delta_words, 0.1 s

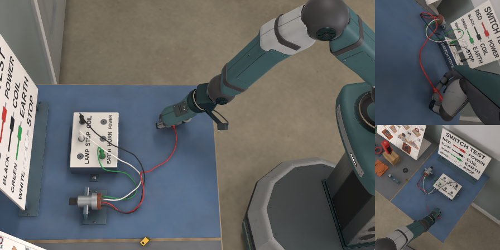R 43 1423 822, -8 96 27, -96 0 -29, 1, tips 18 34 106, 19 56 107, 6 44 67. Camera 2285, 5 87 50, 100 -6 0

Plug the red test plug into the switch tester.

R up 12 tipaway 0 close 1t500502499i500498499m500500498
